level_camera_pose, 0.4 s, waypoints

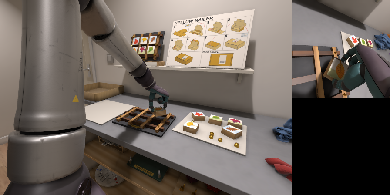R 62 249 613, 1 100 0, 92 0 40, 34, tips 15 12 124, 15 78 125, 7 44 63, -10 43 56, -22 42 51. Base. Camera 1153, 0 30 96, 100 1 0
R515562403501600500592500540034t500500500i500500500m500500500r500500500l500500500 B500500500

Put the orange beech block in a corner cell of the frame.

R488562410499600500563500578019t501519497i502481496
